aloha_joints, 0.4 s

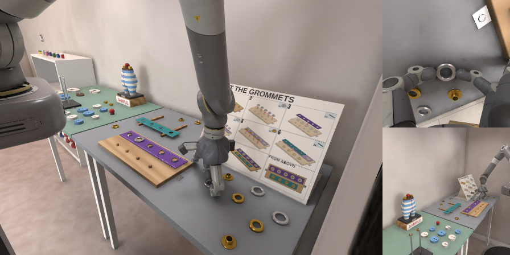R joints 51 56 30 113 -67 32 -45, 492 -198 4, 0 1 -100, 50 87 1, 36, tips 0 -31 158, 30 123 158, 0 28 160, -30 124 157. Torso joints 863. Camera 108 -553 435, 59 70 -41, 77 -64 1
[0.882, 0.977, 0.517, 1.966, -1.178, 0.566, -0.788, 0.24, 0.000, -0.031, 0.158, 0.030, 0.123, 0.158, 0.000, 0.028, 0.160, -0.030, 0.124, 0.157, 0.863]

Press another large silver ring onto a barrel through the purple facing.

[0.885, 0.970, 0.518, 1.972, -1.176, 0.568, -0.793, 0.13, 0.000, -0.028, 0.157, 0.030, 0.115, 0.165, 0.000, 0.024, 0.159, -0.030, 0.112, 0.167, 0.863]
